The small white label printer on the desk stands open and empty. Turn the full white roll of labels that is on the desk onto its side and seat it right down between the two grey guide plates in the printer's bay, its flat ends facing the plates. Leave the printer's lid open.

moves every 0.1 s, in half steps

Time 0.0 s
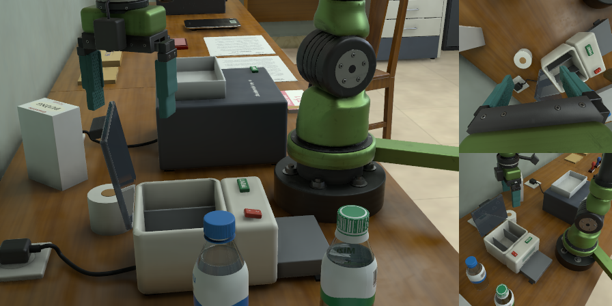C522 R465561439500600500594500465094e533474462

hold
R508498501497506501500
R517492505496514500500
R526488510486522502500
R538486513473530508500
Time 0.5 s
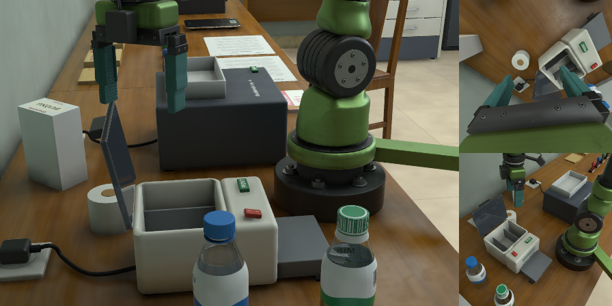C522 R470559441498600492589498454094e539474464

R536490514463530510500
R525498513454526510500
R511504514450522504500
R501510513451520496500
R492516514456522487500
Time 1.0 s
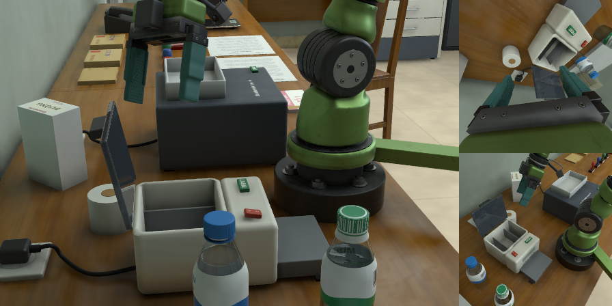C522 R474560444489587453576477439094e551476470

R485520515458524477500
R482524516464528467500
R478524514474532460500
R479524513480534456500
R480524511486536452500
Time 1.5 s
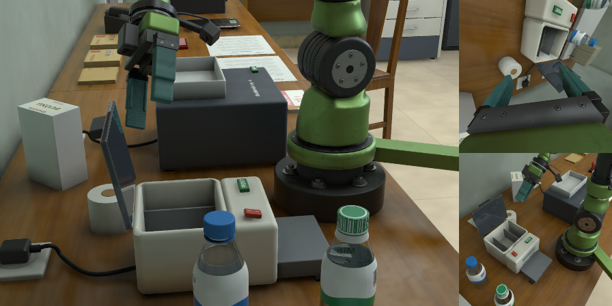C522 R469566448499573432541438433094e527474464

R481524509491536452500
R482522507493538451500
R484520506495538452500e435520478
R484520506497538453500
R483520503499538453500
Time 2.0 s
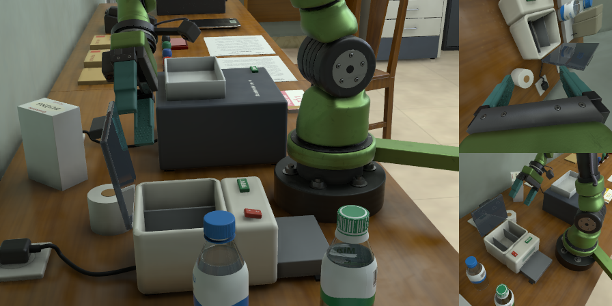C522 R464572450506568427485428432094e507479458

R484520502501538454500
R486520502501538454500
R487520501499538453500
R485522500498540455500
R486522498500540456500
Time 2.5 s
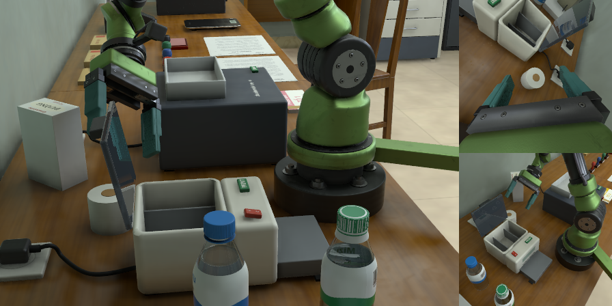C522 R460578450508564424434446448094e495485455

R486522496500538456500
R485522495498538455500
R485526494496540455500
R486528492494538454500
R488526492493534457500
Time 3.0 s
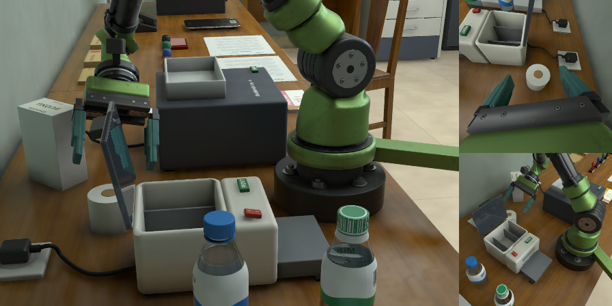C522 R456584448507558419404481478094e484494451

R489524491493528462500
R491522490493522471500
R494516493495514482500
R497508497496508489500
hold
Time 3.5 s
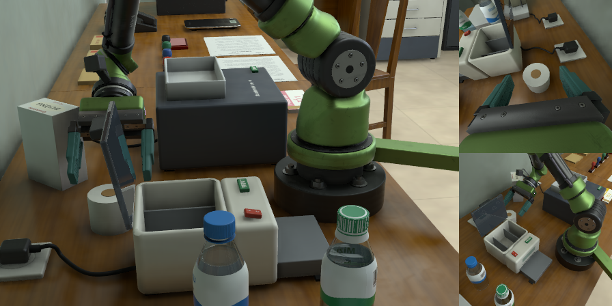C522 R454588447506553415400500494094e478500450

R500500500500500500500
R500500500
hold
R501506498
R501514494
R501524487
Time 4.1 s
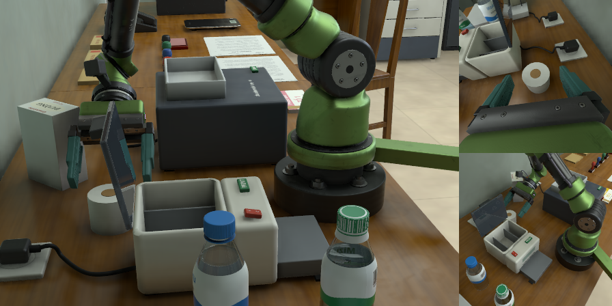C522 R454590446505553415400500494094e477501450

R502532486e483526484
R501536483
R501534483
R502530486
R501526487500500500486
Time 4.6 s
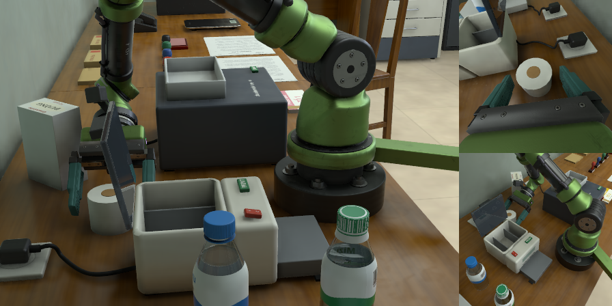C522 R455599442506553415400500493094e473508446

R501520492
R501514494
hold
hold
R500500500500500500478
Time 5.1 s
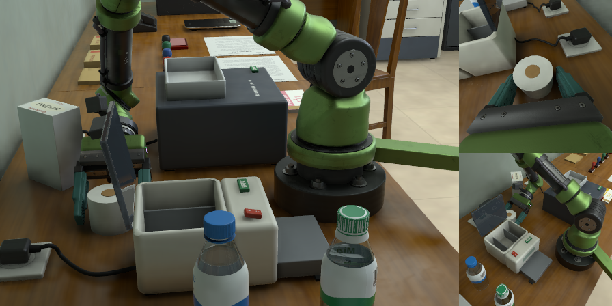C522 R455602440506553415400500493073e472510445

hold
hold
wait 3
R504488506503496503490
R509474510502490510500
R520460515504478519500
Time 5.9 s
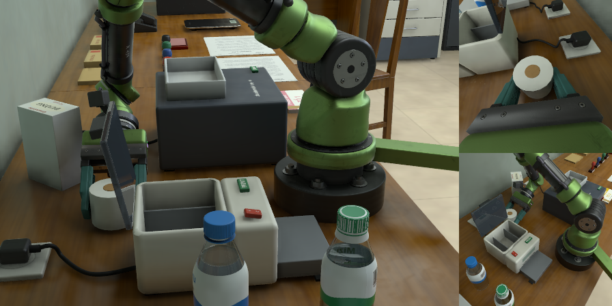C522 R456599441507554416401497490064e473507446

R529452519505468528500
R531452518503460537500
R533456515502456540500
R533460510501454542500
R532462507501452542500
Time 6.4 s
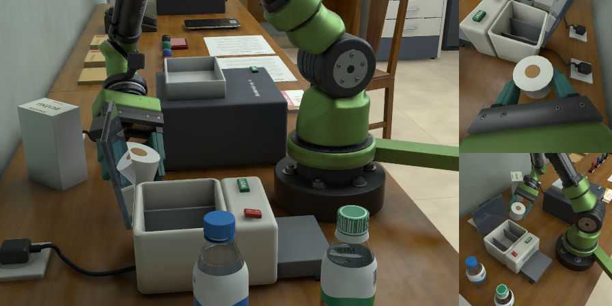C522 R464587446517561423417466455064e486493451

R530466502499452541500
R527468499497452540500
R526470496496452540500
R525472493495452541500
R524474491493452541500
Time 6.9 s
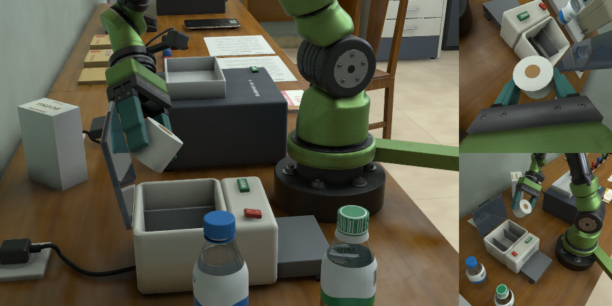C522 R471579445524568431464440429060e500482454

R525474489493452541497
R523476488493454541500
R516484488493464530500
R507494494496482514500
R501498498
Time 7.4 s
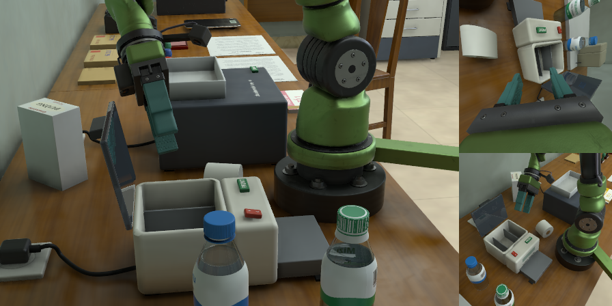C522 R476574443527572436509432427057e511478457

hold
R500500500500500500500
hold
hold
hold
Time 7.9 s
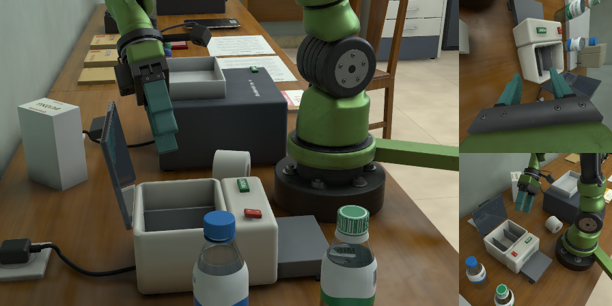C522 R476574443527572436509432427057e511477457

hold
hold
R506504507506500496520
R513508515514502493500
R523512523525504489500
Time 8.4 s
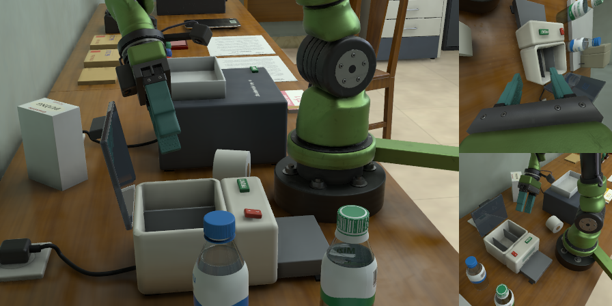C522 R478575444528574439507435424057e512477457

R531516533532506486500
R532518541540506485500
R529516543542506484500
R524514544543508486500
R523514543542508488500
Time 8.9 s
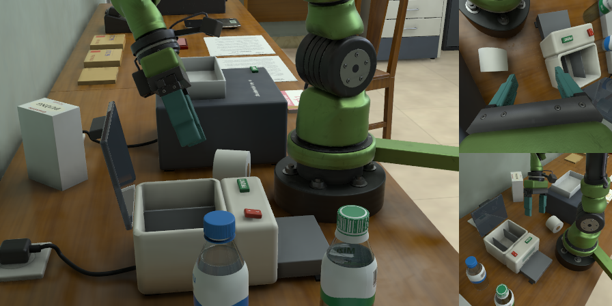C522 R485579455536587467495466406077e519475458

R523512541542508488500
R526512540542508488500
R530512540541508492500
R537514536540508494500
R537514530535506496500
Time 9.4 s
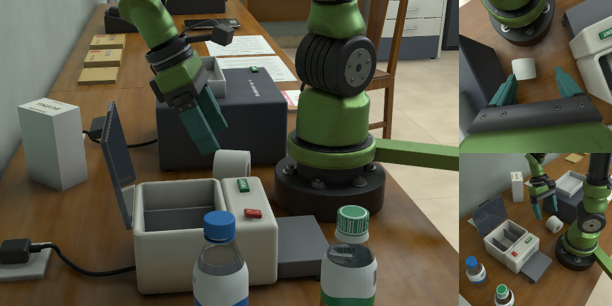C522 R493582465543590498486505401077e522475458

R536514523528506497500
R528512517519504497500
R517508510512502499500
R509504504
hold
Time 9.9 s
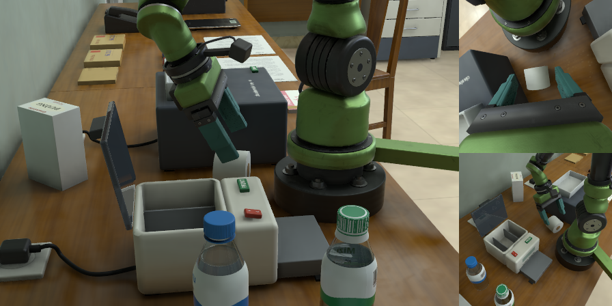C522 R500585469545589511483521404077e524474458

hold
R501508503
R502520505
R501532507
R501538507
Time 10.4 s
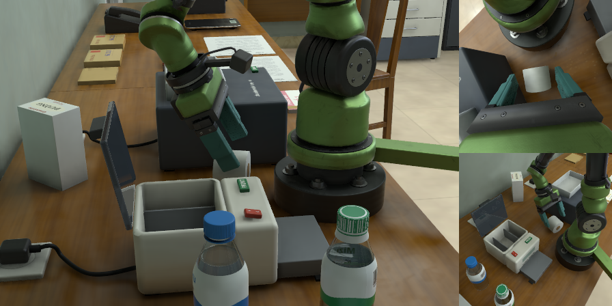C522 R500590471545589511483520404077e519475455

R503538508
R503536508
R501532507
R499528506
R500520504
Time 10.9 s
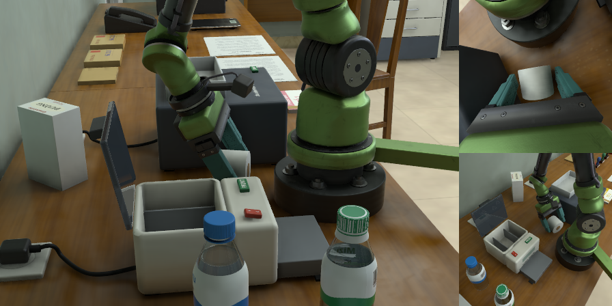C522 R500599472545589511483520404077e508480449

R501512503
hold
hold
R500500500500502500476
hold
hold
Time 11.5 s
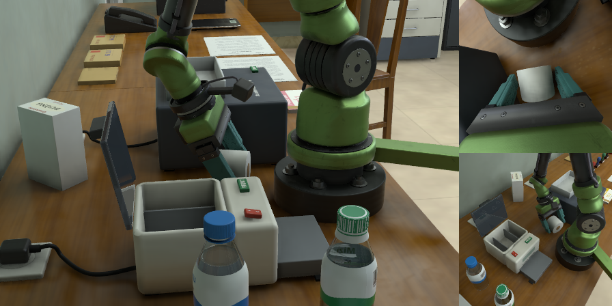C522 R500600473545589511482520404077e506480448

hold
hold
hold
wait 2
R493490497500498500500
R486478492500494500500
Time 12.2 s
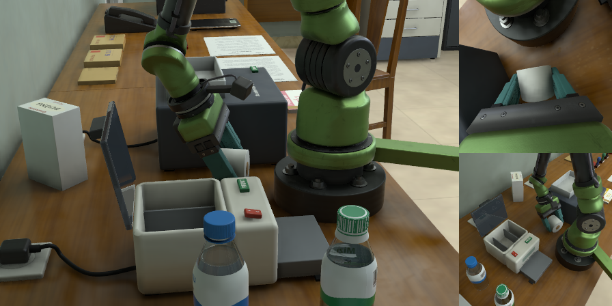C522 R499599472545589511484520403062e507480449

R479462482498484499500
R475448472495474496500
R475442463493462495500
R477446459492454494500
R479452458489448495500
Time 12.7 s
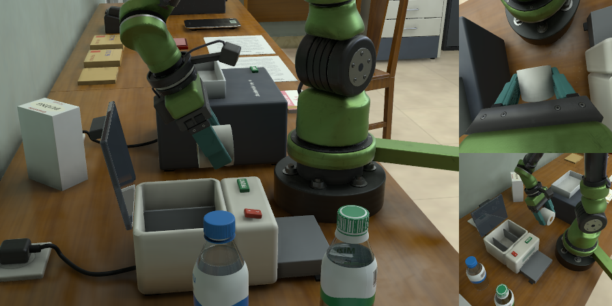C522 R493585463543588521516515402062e519476453

R482456457489448495500
R486460457489448495500
R489466456489446495500
R489470456491446496500
R489474456492446494500
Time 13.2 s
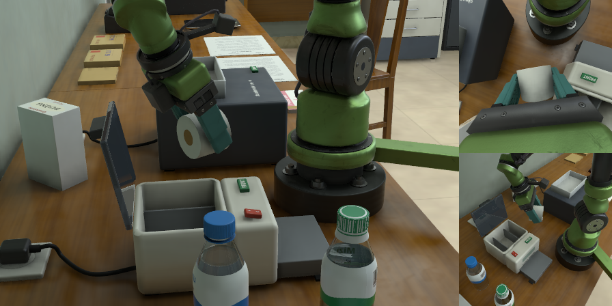C522 R490575451533589532562505422062e526474456

R490478454491446496500
R491482450491446496500
R491484450493446497500
R492488448495446498500
R491494446496444498500
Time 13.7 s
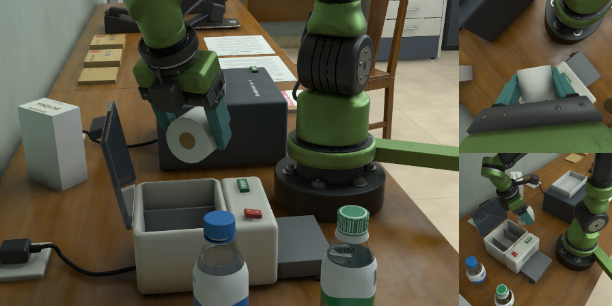C522 R487571438517591539593498463062e528474455

R490500443496444498500
R489506441497448501500
R488512442499452502500
R484518447501462503500
R482524452501472503500
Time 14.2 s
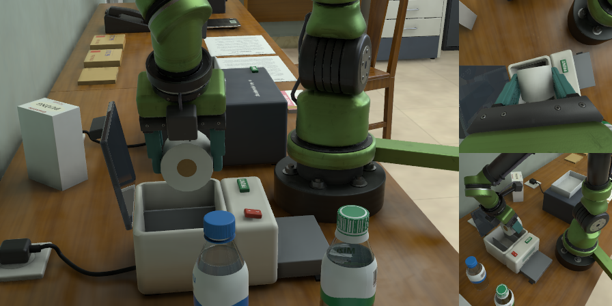C522 R484574423498591542600499506062e526476447

R484520467499484502500
R488514482499494502500
R492506492
hold
R500500500
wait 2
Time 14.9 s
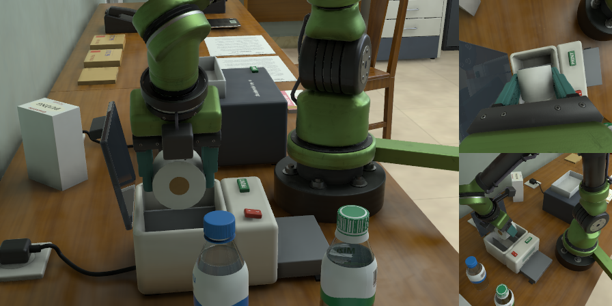C522 R481577419495591542599500511062e524477442

R500506500
R500514500
R500524500
R500530500
R500532500
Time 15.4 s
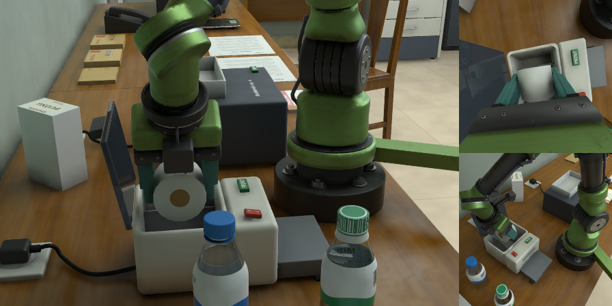C522 R481582419496591542599500511062e522478439

R500534500
R500534500
R500534500
R500532500
R500530500
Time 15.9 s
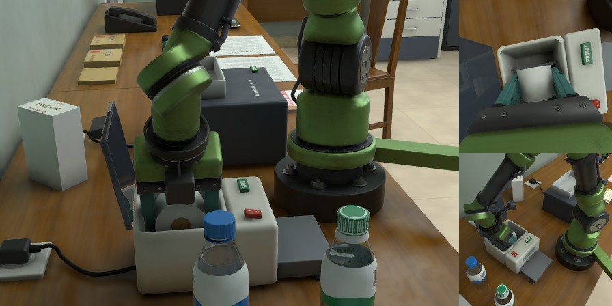C522 R481591419496591542599500511062e519481433

R500526500
R500522500
R500514500
R500508500
R500504500
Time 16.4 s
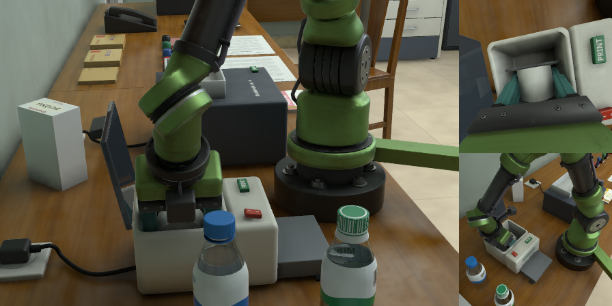C522 R481596419495591542599500511062e517483430

hold
hold
R500500500
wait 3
R500500500500500500510
R500500500500500500503
R500498500
R500494500
R500484500
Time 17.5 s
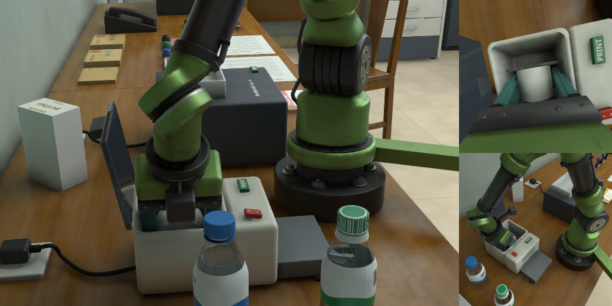C522 R481595419496591542599500510065e517483430

R500470500
R500460500
R500450500
R500442500
R503436499
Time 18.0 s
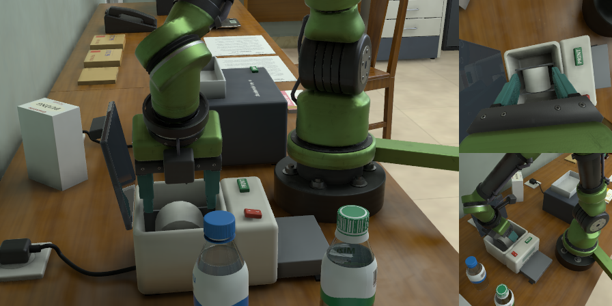C522 R481582419495591542599500511065e522479438

R504432500
R511432500
R516440503502500501529
R514456502
R511474500
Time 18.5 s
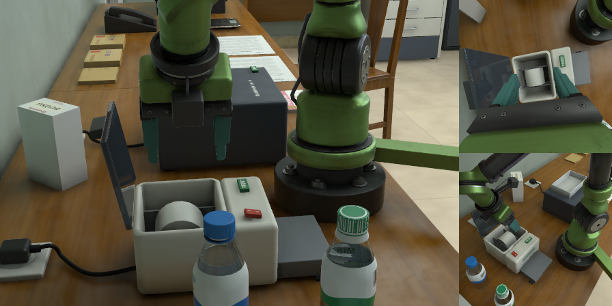C522 R485567419495591542599501511076e527475448

R506488501
hold
hold
hold
hold
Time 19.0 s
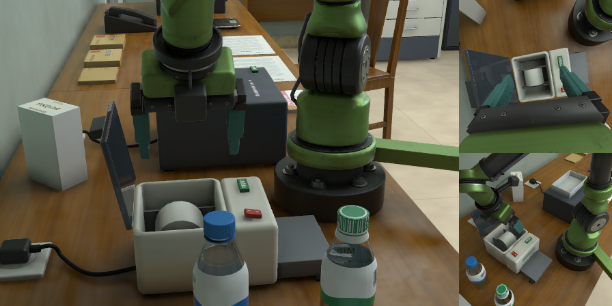C522 R485566419495590542599500511094e528475449

hold
hold
hold
hold
hold
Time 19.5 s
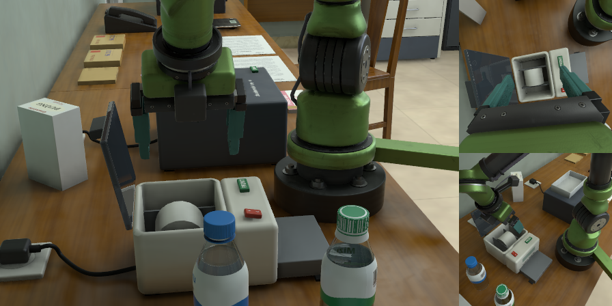C522 R485566419495590542599500511094e528475449

done
